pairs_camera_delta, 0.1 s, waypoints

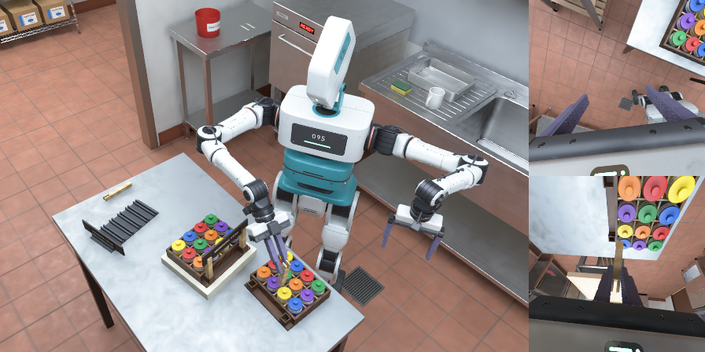R 58 286 1427, 33 93 18, 83 -37 42, 17. L 452 233 1456, -4 72 69, -94 -26 22, 128. Base. Camera 1406, 4 -72 -69

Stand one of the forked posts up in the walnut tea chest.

R: position x=+8 y=+38 z=-26 rotation rx=-2.8 ry=-1.1 rz=-3.4 grip=-17 | L: position x=+1 y=+0 z=+0 rotation rx=+0.1 ry=-0.3 rz=-0.4 | base forward=-1 left=+0 turn_left=+0.0
